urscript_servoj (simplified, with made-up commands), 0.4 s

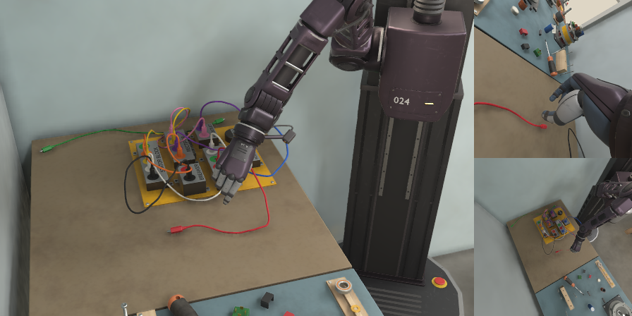R joints 136 -2 146 118 -42 -28 -155, 483 -357 109, 2 -33 -94, 100 -1 2, 12, tips 12 22 104, 13 57 105, 5 36 62, -8 34 55, -18 33 50. Torso joints 575. Base. Camera 1415 -99 829, -81 -21 -55, -24 97 -1
servoj([2.3680, -0.0304, 2.5432, 2.0638, -0.7281, -0.4957, -2.7116])
rq_move(217)
set_thumb([0.012, 0.022, 0.104])
set_index([0.013, 0.057, 0.105])
set_middle([0.005, 0.036, 0.062])
set_ring([-0.008, 0.034, 0.055])
set_little([-0.018, 0.033, 0.050])
set_torso([0.575])
set_base([0.000, 0.000, 0.0000])

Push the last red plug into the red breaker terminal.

servoj([2.2554, -0.0244, 2.4187, 1.9877, -0.8228, -0.5993, -2.8527])
rq_move(216)
set_index([0.013, 0.056, 0.105])
set_middle([0.005, 0.037, 0.062])
set_ring([-0.008, 0.034, 0.054])
set_little([-0.018, 0.033, 0.049])
